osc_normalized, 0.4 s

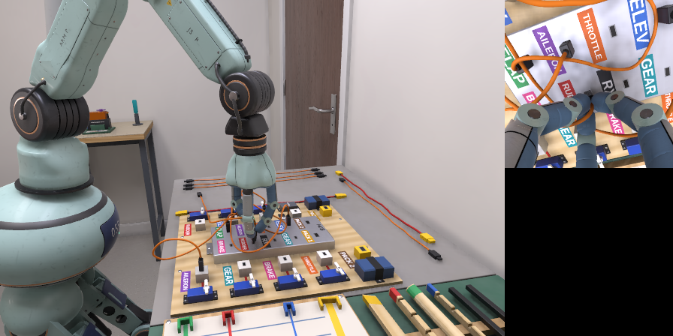R 389 -264 60, 0 0 -100, 66 -76 0, 4, tips 0 -7 147, 9 6 148, -12 4 149. Base. Camera 302 -831 367, 15 94 -31, 98 -17 -4

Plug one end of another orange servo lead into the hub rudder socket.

[0.001, -0.007, -0.032, -0.002, -0.006, 0.148, 1.00, 0.000, 0.001, -0.006, -0.028, -0.014, -0.020, 0.026, 0.001, -0.013, 0.000, 0.000, 0.000]
